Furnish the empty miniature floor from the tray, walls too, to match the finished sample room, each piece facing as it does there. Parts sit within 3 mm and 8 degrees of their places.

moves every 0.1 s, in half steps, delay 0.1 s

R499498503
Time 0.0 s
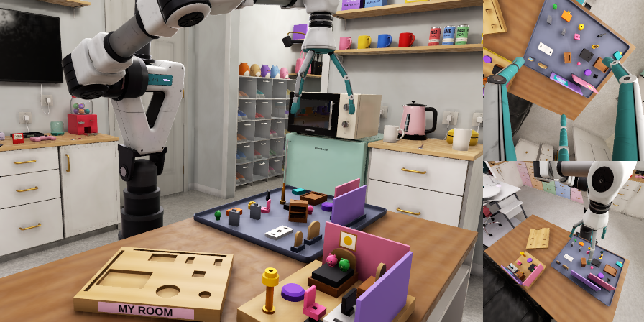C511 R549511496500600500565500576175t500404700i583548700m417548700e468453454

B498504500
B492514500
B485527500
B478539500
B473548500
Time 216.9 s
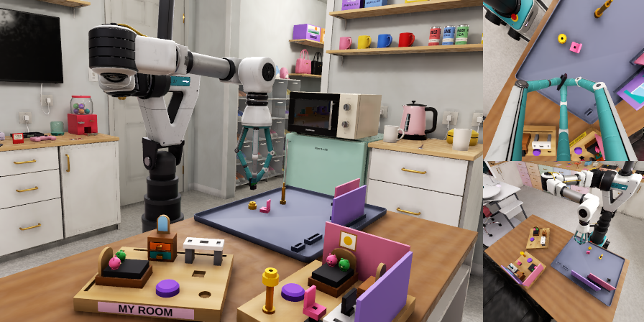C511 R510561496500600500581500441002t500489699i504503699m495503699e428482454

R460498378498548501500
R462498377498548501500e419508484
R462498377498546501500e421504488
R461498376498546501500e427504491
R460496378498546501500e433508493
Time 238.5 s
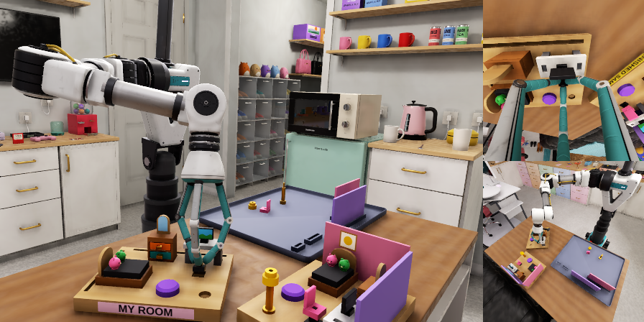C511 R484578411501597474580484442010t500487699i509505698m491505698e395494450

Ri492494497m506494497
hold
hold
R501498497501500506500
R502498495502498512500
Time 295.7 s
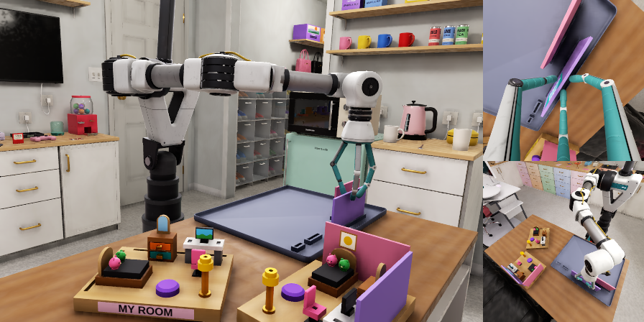C511 R579568494500600500576500435028t500479699i518510700m482510700e486491496

Rt500505500
Rt500505500i495497500m505497500
Rt500505500i495497500m505497500
Rt500505500i495497500m505497500
Rt500505500i495497500m505497500
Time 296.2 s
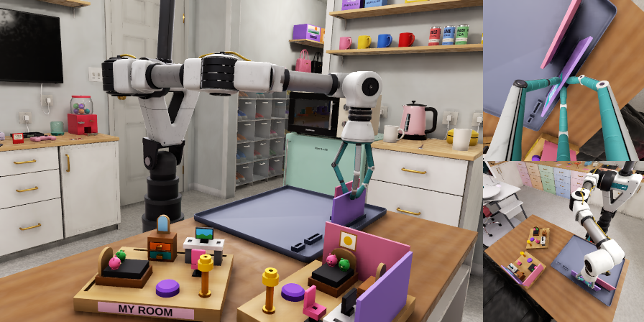C511 R579568494500600500576500435010t500488699i509506700m490505700e486491496

Rt500501500i495497500m505497500
Ri495497500m501500500
Rt500502499i498498499m502498499
Rt500508497i495496497m506496497
Rt500511497i490493495m511493495
R499496503t500510497i490493495
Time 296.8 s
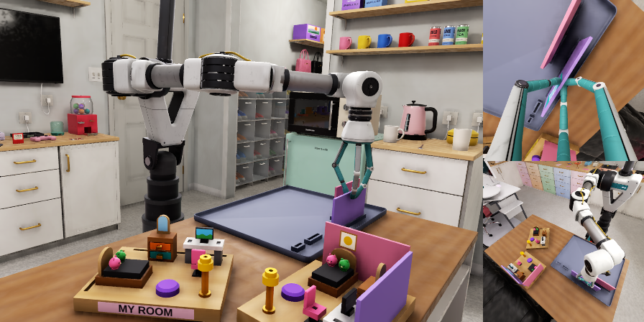C511 R579568494500600500576500435003t500489699i505504699m495504699e486491496

R499490503
R499480503
R497458504
R497436504e503466510
R497418504e505456513
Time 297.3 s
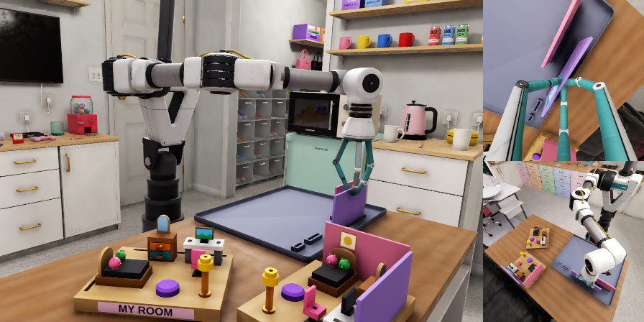C511 R579563494500600500576500435002t500490699i504504699m495504699e486488496

R496408502500498500500
R487404498500490500500
R475402491498480501500
R454404477498466501500
R435410467499456503500
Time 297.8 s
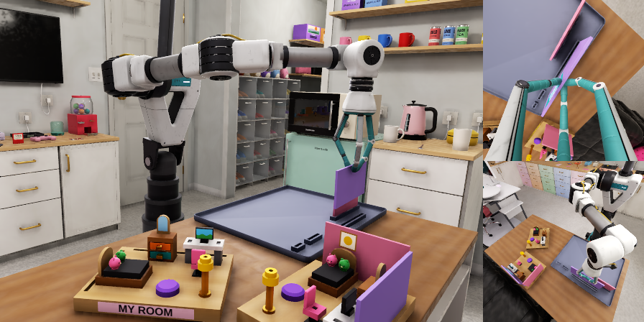C511 R576545492500600500581500442002t500490699i504504699m495504699e483478494

R418428457499450503500e433458425
R409448453498448501500
R404468451496448502500
R402484452496448502500
R404494451496446502500
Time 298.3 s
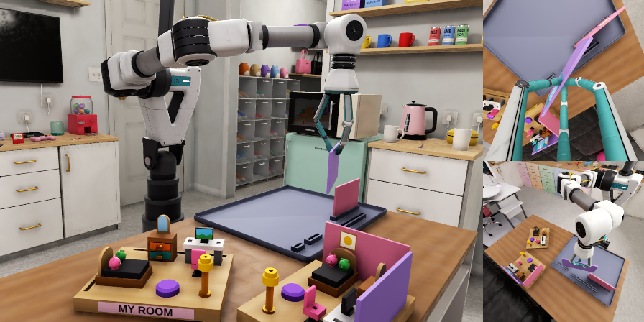C511 R559535483500600498596500473002t500490699i504504699m495504699e467472477

R406496450498446501500
R404498451498446501500e410506432
R404498451498446501500e409500440
R404498451496448502500e407502445
R404496451496448502500
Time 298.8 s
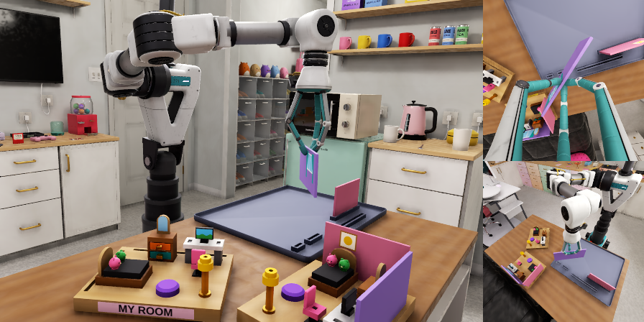C511 R540535473501600496600499509002t500490699i504504699m495504699e449472464

R404498451496448502500
R406498450498446501500
R403498450498446501500
R403496450498446501500
R403496450497446499500e398512470
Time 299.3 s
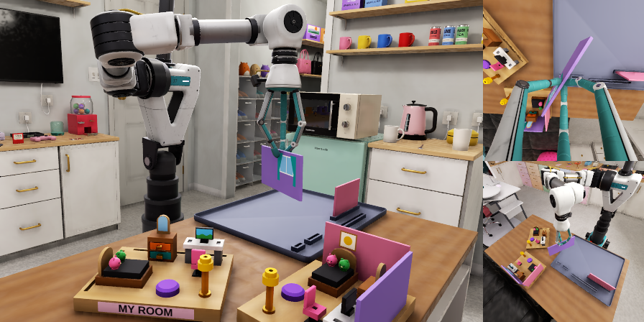C511 R522535463503600495590500544002t500490699i504504699m495504699e429475455

R403496450497446499500
R404496451497446499500
R404496451497448499500
R406498450497448499500
R405498449497448499500
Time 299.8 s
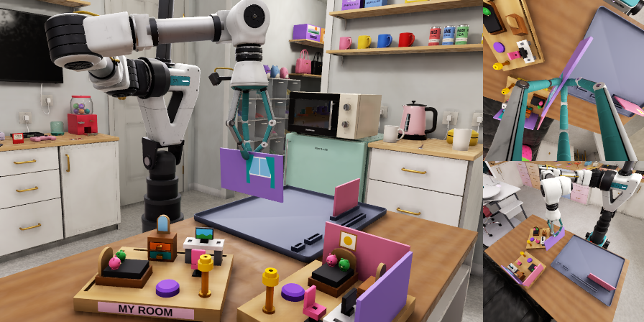C511 R503535452506600495568500573002t500490699i504504699m495504699e408478451

R405498449497446499500
R403496450497446499500e397514503
R403498450498446501500
R405498449497446499500
R409500453499446498500
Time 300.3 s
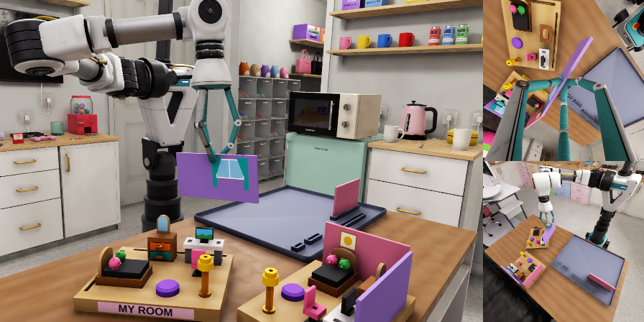C511 R484536442508600496538500593002t500490699i504504699m495504699e389482451

R417506458499448498500
R432526466499456498500
R451548476500464500500
R472568485500476500500
R486580494
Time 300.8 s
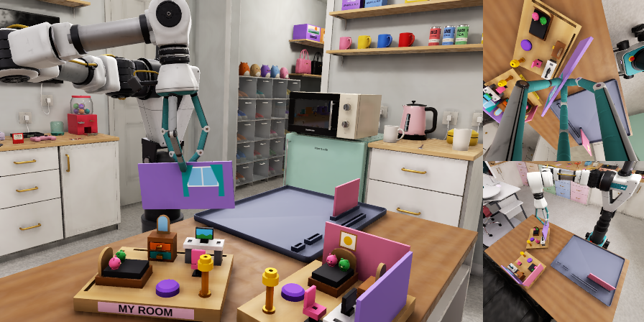C511 R471543435510599499509500600002t500490699i504504699m495504699e376486454

R496580500
R496574502e484516504
R499560503
R499544503497500499500
R500530504
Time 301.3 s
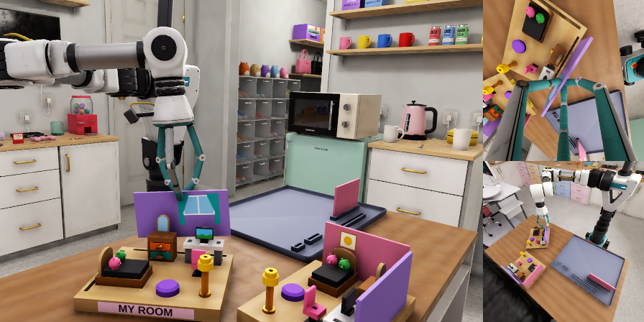C511 R471556435510599499507500600002t500490699i504504699m495504699e374490454

hold
hold
hold
hold
hold
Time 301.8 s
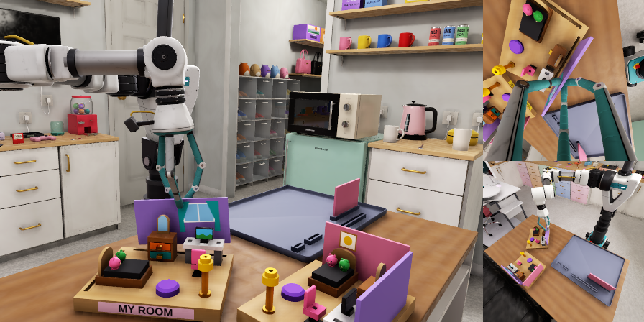C511 R471558435510599498507501600002t500490699i504504699m495504699e374490454

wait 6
R502496504
hold
hold
R500498496
R499498489499500498500
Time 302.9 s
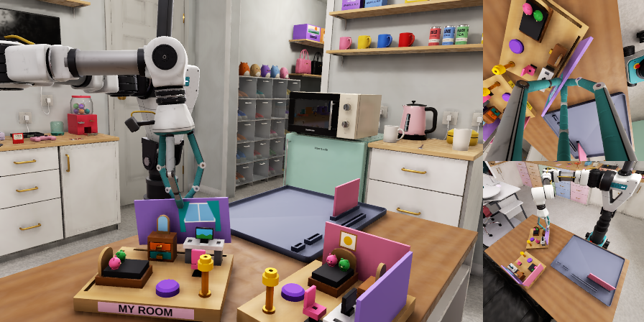C511 R471558434510599498507501600002t500490699i504504699m495504699e374490454

R499498485
R499500485497500499500
R499502489497500499500
R500506496
R500508500
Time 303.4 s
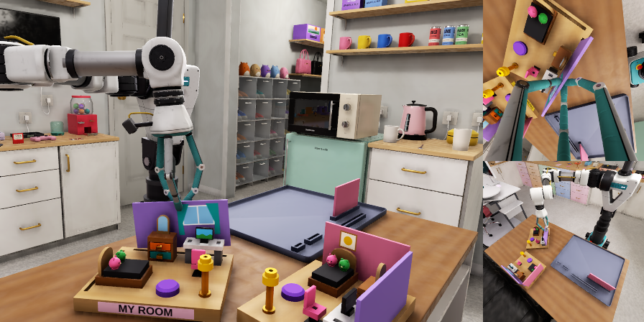C511 R471559431511599497507502600002t500490699i504504699m495504699e374491454

R499506503
R498504505
R499502507
R499500512
hold
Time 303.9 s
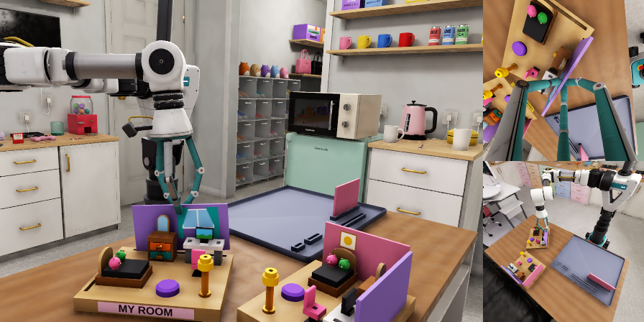C511 R471561432511599497507502600002t500490699i504504699m495504699e373491454

R499498507
R497498504
R496498500
R493498499
R489500501
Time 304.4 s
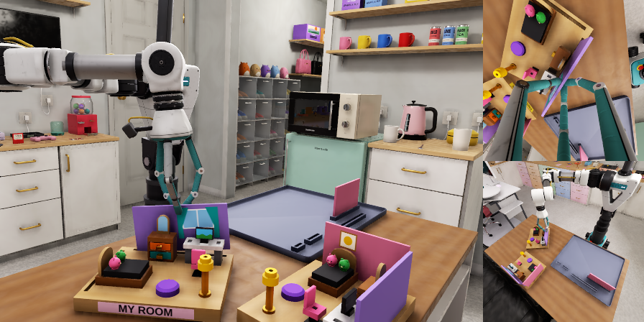C511 R471561432511599497507502600002t500490699i504504699m495504699e373491455

R488500504501500502500
R493504504501500506500
R500506504501500511500
R509510504500500513500
R513510502500500513500
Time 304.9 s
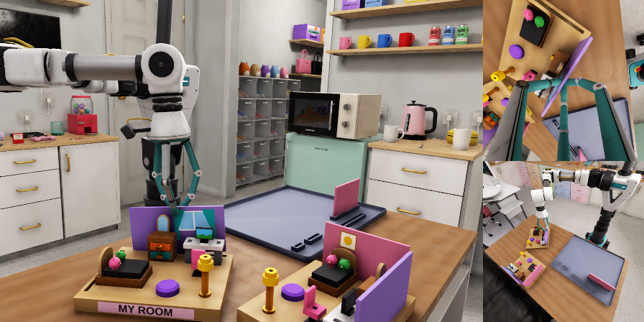C511 R469562432507600498507501600002t500490699i504504699m495504699e375492454

R513510502499500512500
R511508503500500509500
R508504502
hold
hold
